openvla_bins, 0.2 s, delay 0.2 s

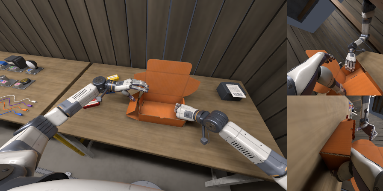R 222 102 676, 14 -2 99, -98 -16 14, 5, tips 12 31 124, 21 51 125, 4 52 124, -12 55 121, -27 76 109. L -22 -1 618, 78 49 39, -61 47 64, 96, tips 15 12 123, 21 -105 124, 4 -107 125, -13 -107 122, -28 -104 102. Base. Camera 591, 0 -67 -74

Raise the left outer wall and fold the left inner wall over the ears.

128 128 128 128 128 128 1 128 128 128 128 128 128 128 128 128 128 128 128 128 128 128 134 129 126 128 130 129 255 127 133 127 128 128 128 128 128 128 128 128 128 128 128 128 128 128 128
